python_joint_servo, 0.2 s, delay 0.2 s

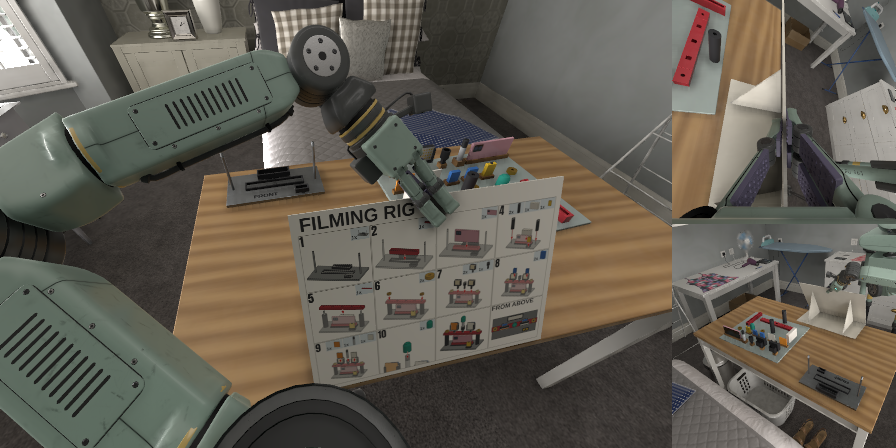R joints -56 109 67 120 23 69 13, 497 -220 258, -38 -64 -66, -87 1 50, 2. Torso joints 599. Base. Head -12 46. Camera 235 -16 530, 68 -14 -72, -20 -98 0
arm.servo_j([-0.969, 1.906, 1.171, 2.086, 0.409, 1.201, 0.235])
arm.gripper.move(0.002)
torso.move(0.599)
base.move(0.000, 0.000, 0.000)
head.move(-0.202, 0.798)

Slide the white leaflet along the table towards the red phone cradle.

arm.servo_j([-0.667, 1.921, 1.222, 1.991, 0.535, 1.078, 0.060])
arm.gripper.move(0.000)
